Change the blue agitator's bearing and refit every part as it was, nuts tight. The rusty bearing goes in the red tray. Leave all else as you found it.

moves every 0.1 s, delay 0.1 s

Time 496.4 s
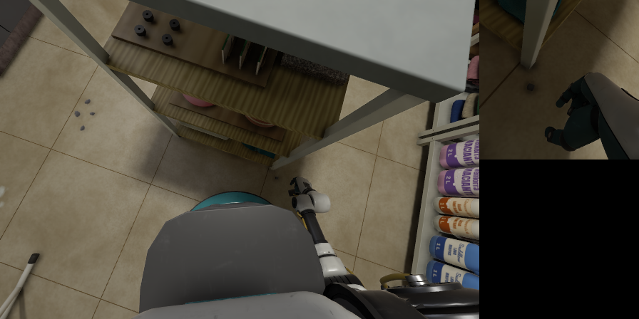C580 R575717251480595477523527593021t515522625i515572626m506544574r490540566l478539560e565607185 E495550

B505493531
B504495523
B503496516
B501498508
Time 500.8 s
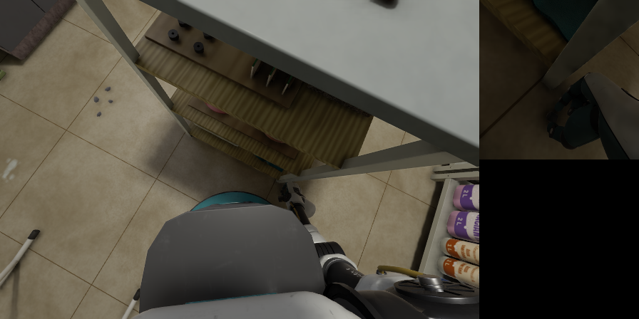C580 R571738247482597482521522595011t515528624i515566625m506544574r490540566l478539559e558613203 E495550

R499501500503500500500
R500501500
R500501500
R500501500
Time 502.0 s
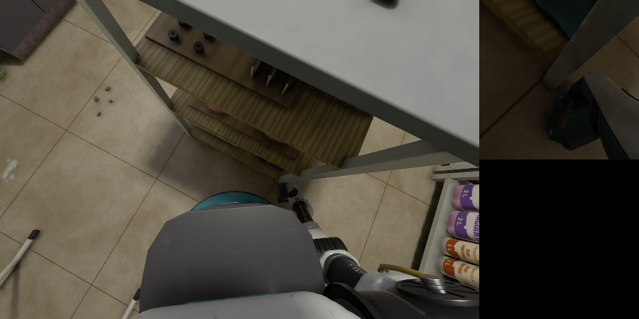C580 R570739247482597485521519596013t515527624i515567625m506544574r490540566l478539560e560613206 E495550

hold
R500499499501500499500
R500499499502500499500
R500499499503500499500
R499499498
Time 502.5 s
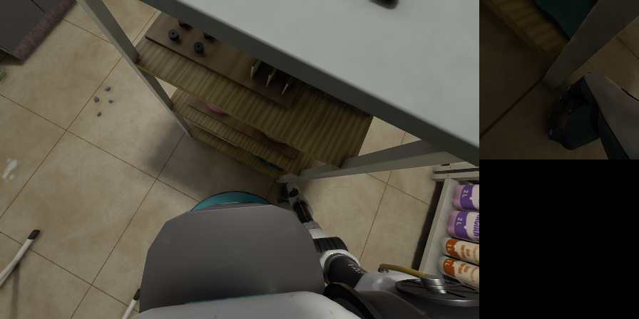C580 R571740247483598487521517596013t515527624i515566625m506544574r490540566l478539560e561613206 E495550

R499499498502500499500
R499499497502501500500e509498504
R499499498502501500500i499502501e511498506
Re508499506
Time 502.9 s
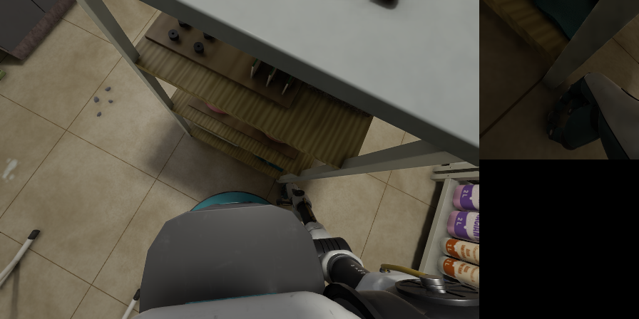C580 R570740247484598490522514597013t515527624i515567625m506544574r490540566l478539560e563613206 E495550

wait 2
R500499499
Ri500503500
hold
Rt500504500i500495500
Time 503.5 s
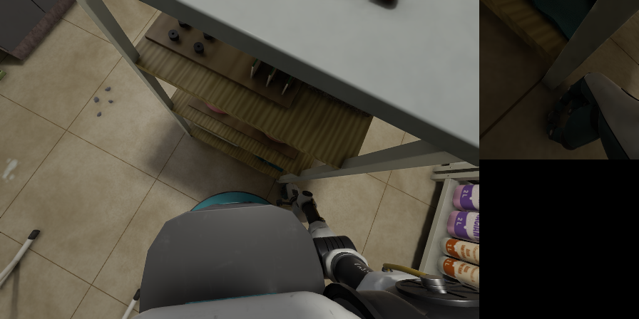C580 R570740247483598491522512597013t515527624i515567625m506544574r490540566l478539560e565613207 E495550

Ri500496500
Ri500495500
Rt500503501i501494500
Ri501494500
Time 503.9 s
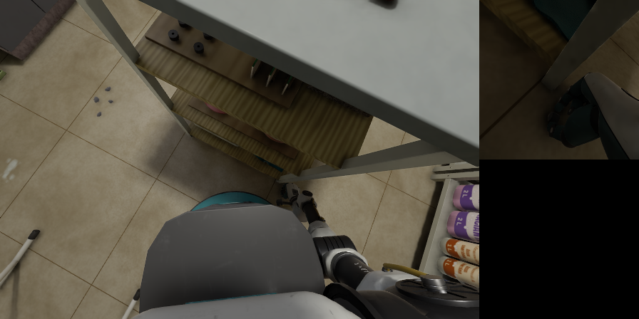C580 R570740248483598491522512597009t515530624i515564626m506544574r490540566l478539560e565613207 E495550

Rt500504500i501493499
Rt500499500i501493500
Rt500503499i500496499
Rt501508498i501492497m500500499r500500499l500500499
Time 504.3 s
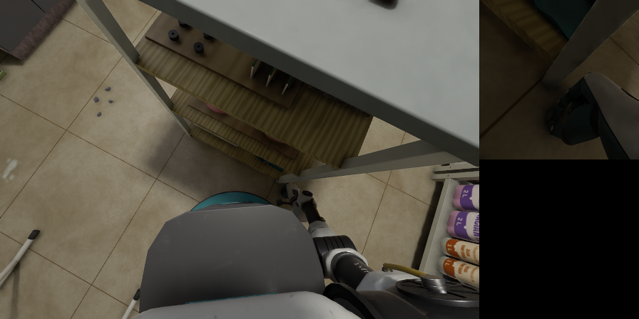C580 R571740247483598491522512597005t515531625i516559627m506544574r490540566l478539560e565613207 E495550

Rt502515496i502489495m500500497r500500497l501500497
Rt501516495i502488495
Rm500500497r500500497
Rt501514496i502487496m500500497r500500497l501500498
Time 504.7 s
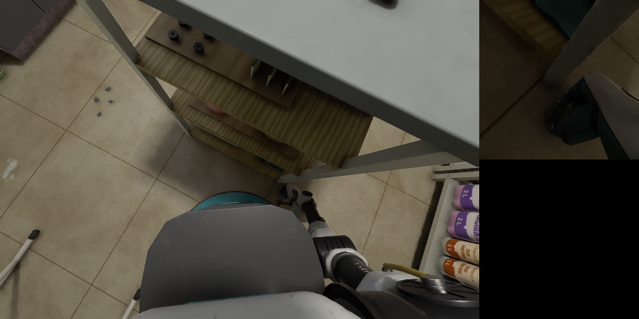C580 R570740247483598491522513597003t515533624i516558625m506544571r490540563l479539557e565613207 E495550

Rt502513496m500500497l500500498
Rm500500497r500500497l500500498
Rm500500497r500500497l500500498
hold
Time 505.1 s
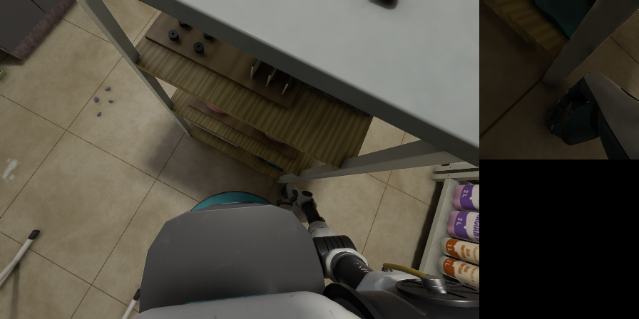C580 R570740247483598491522513597003t515533624i516558626m506544568r490540560l479539555e565613207 E495550

Rm500500497r500501498l500501498
hold
Rm500500497r499501498l500501498
hold
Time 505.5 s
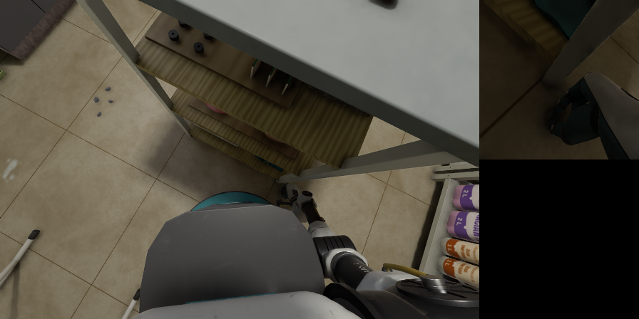C580 R570740247483598491522513597003t515533624i516558626m507544564r490541557l479540552e565613207 E495550

hold
R499498497m500501499r500502499l500501499e495501495
R499496497499499500500e491501490
R500493500e487501487
R500491504e488500488
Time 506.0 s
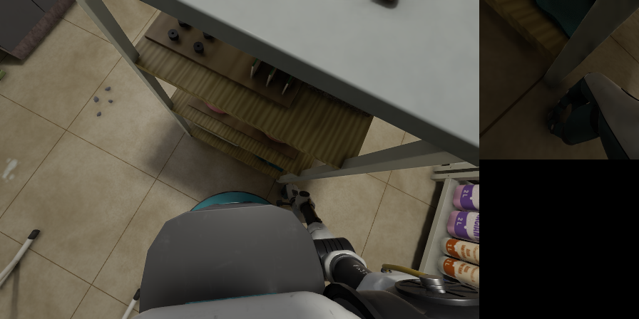C580 R570740246483598490522514597003t515533624i516559626m507545563r490542556l478542551e564613205 E495550

R500491503
R500490502499501500500
R501488502498500500500
R501487503498500500500
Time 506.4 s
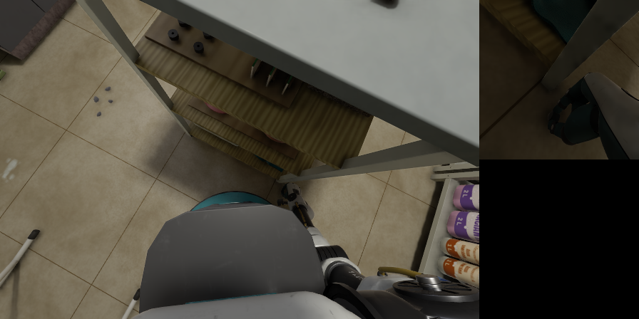C580 R570737247483598489522515597003t515533624i516559626m507545563r490543556l478542551e560613200 E495550

R502487503498500500500
R502488502497500501500
R503487502497499501500
R505484503497500500500
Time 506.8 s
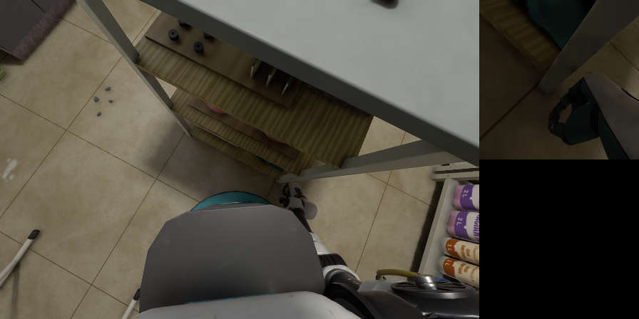C580 R571732248482597485521518596003t515533624i516559626m507545563r490543556l478542551e559612195 E495550

R506481503497500500500
R509479501497500500500
R511477501497500501500
R511476501497501501500
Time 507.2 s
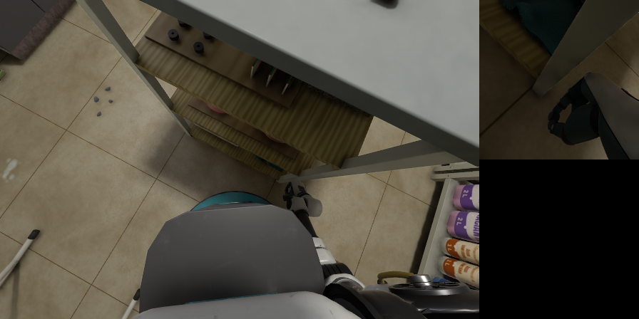C580 R574726249482596481521523595003t515533624i516559626m507545563r490543556l478542551e562610190 E495550

R512475501497501501500
R514474498498502501500
R516473495499504500500
R519471491501507500500
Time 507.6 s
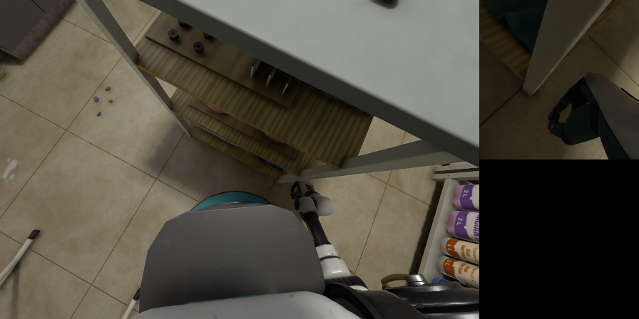C580 R579716249480595478522527594003t515533624i516559626m507545563r490543556l478542551e568605184 E495550

R523470489502508499500
R525469487502509499500
R524470486502510499500
R523470485503510499500
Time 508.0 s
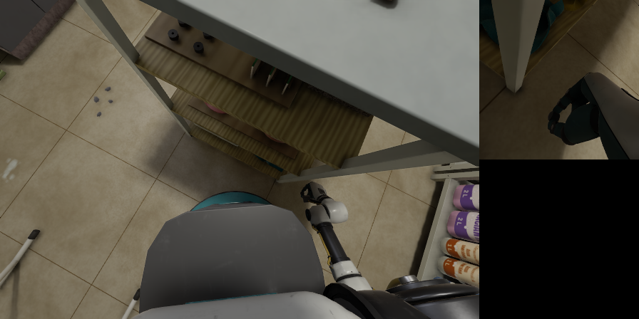C580 R587705245479596481532525591003t515533624i516559626m507545563r490543556l478542551e577597175 E495550

R523470485503509499500
R520474488502508499500
R515480491502506499500
R508489495501504500500
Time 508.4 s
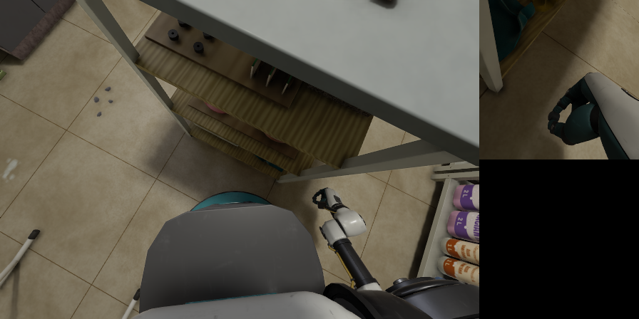C580 R596694240478597487544522587003t515533624i516559626m507545563r490543556l478542551e587585168 E495550

hold
R500498500
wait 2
R500497500
R500495500e499498500
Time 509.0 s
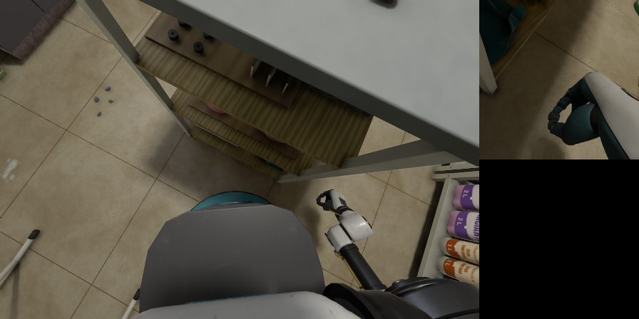C580 R598691239478597489547521586003t515533624i516559626m507545563r490543556l478542551e590582167 E495550

R500491501e498495500
R499487501501500500500e497492499
R499484501e497490498
R500480501e496486498
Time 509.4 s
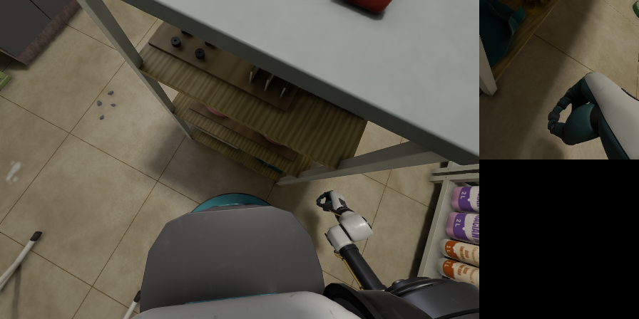C579 R598692241478597489546521586003t515533624i516559626m507545563r490543556l478542551e590584169 E495550

R500476501e495483498
R500474500e495481497
R500472499e497479496
R500469500500500500500e500476495
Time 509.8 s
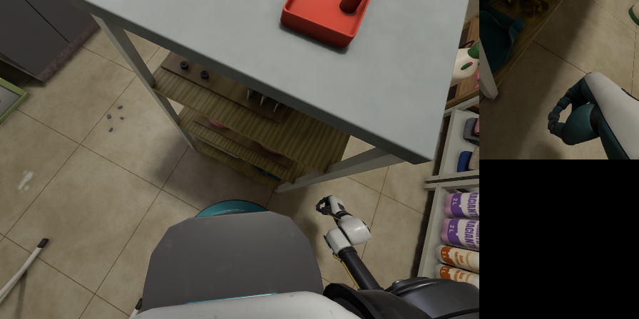C575 R598697249478597490546520586003t515533624i516559626m507545563r490543556l478542551e588591174 E495550

R499471500e498478496
R499474499e496480497
R499476499e495481498
R500476500e496481499
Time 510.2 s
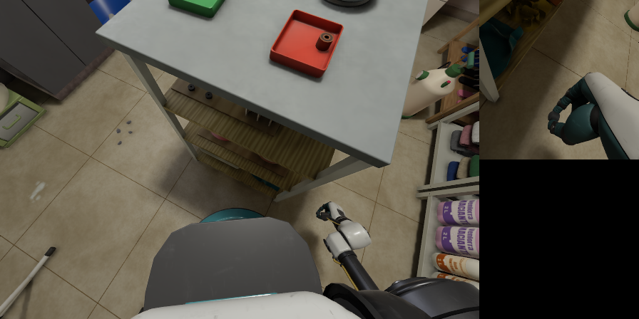C571 R597700256477597490546520587003t515533624i516559626m507545563r490543556l478542551e587596180 E495550

R500476499e496481499
R500476499e496480499
R500475499e496480498
R500475499e497480498
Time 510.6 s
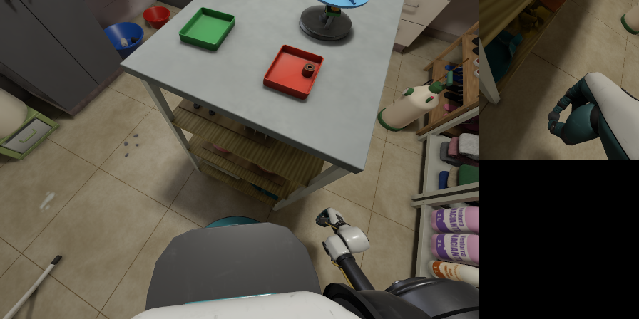C567 R596705264478597490546520587003t515533624i516559626m507545563r490543556l478542551e585602186 E495550

R499476500e497480499
R500475500e498480499
R500476500e497480499
R500475499e498479498
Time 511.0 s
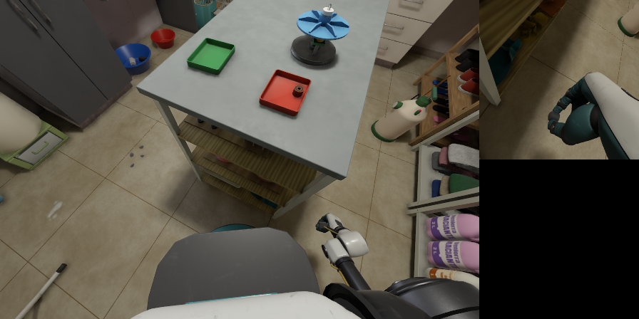C563 R596708270477597490546520587003t515533624i516559626m507545563r490543556l478542551e583606192 E495550

R499477499e497480499
R499476499e498480499
R499476499e498480499
R500477499e498480499
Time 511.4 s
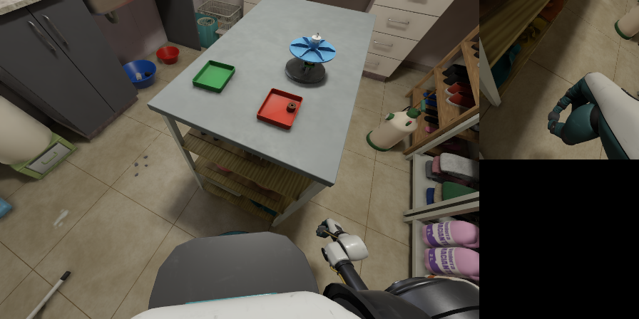C560 R595711276478597490545520587003t515533624i516559626m507545563r490543556l478542551e582610197 E495550

R500476500e498480499
R500477500e498480500
R499476499e498480499
R499477499e498480500
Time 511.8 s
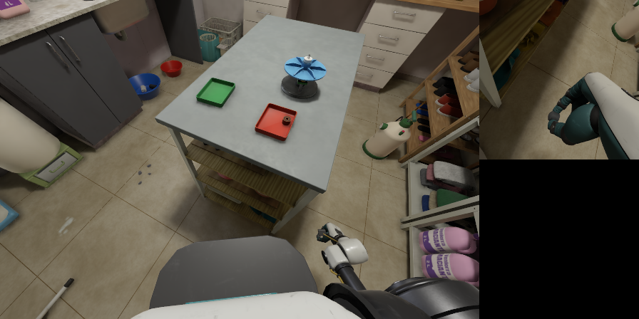C558 R595713280478597490545520587003t515533624i516559626m507545563r490543556l478542551e581612202 E495550

R500477499e498480500
R500477500e499479500
R499476500e499480500
R499477499e499480500
